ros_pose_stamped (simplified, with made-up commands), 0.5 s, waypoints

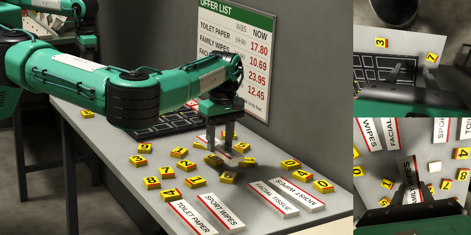R 446 -568 83, 0 0 -100, -97 26 0, 43. L 526 99 118, 0 0 -100, 36 93 -1, 60. Base. Camera -606 -1459 695, 66 66 -37, 71 -70 2
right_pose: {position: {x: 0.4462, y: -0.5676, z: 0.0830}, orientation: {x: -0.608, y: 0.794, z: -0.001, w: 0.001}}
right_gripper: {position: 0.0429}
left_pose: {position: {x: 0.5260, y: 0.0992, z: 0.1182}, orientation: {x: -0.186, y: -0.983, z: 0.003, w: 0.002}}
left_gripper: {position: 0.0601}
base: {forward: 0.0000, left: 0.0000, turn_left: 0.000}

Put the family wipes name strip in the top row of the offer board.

right_pose: {position: {x: 0.5209, y: -0.4229, z: 0.0833}, orientation: {x: -0.608, y: 0.794, z: 0.000, w: 0.003}}
right_gripper: {position: 0.0336}
left_pose: {position: {x: 0.5398, y: 0.1755, z: 0.0495}, orientation: {x: -0.261, y: -0.965, z: 0.001, w: 0.001}}
